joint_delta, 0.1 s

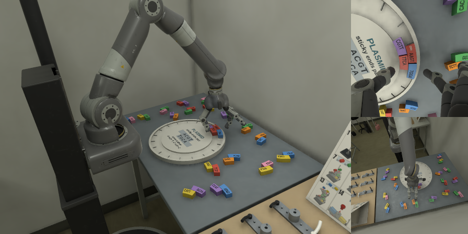R joints -15 34 -14 110 1 42 3, 576 34 65, 2 -1 -100, 94 -33 3, 72, tips 0 -49 176, 30 119 162, 0 46 178, -30 119 162. Torso joints 792. Base. Camera -64 -889 720, 37 80 -47, 88 -46 -9

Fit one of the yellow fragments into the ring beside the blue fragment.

R550496519477473526401501t500500500i500504496m500501500r500504496
